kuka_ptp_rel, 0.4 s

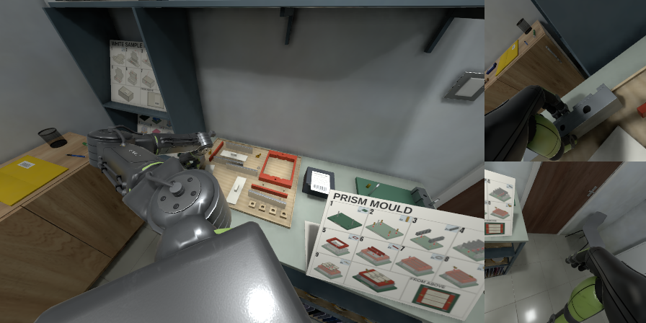R joints 128 92 -82 125 -85 97 -148, 329 -377 1212, 0 0 -100, 100 1 0, 96, tips 15 -12 123, 21 106 124, 4 106 125, -13 107 122, -28 104 102. L joints 99 122 -125 97 46 -82 123, 62 702 852, 0 1 -100, 70 -71 -1, 25, tips 14 -25 124, 21 -66 125, 3 -65 125, -10 -43 56, -22 -42 51. Torso joints 456. Base. Head 66 43. Camera 53 80 1430, 30 66 -69, 91 -41 0

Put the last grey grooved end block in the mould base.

L: PTP_REL {A1 -0.64, A2 0.44, A3 1.62, A4 0.80, A5 0.26, A6 -0.94, A7 -0.56}
L: GRIP(10.6)
L: SET_thumb({thumb_x -1.3, thumb_y 0.5, thumb_z 0.0})
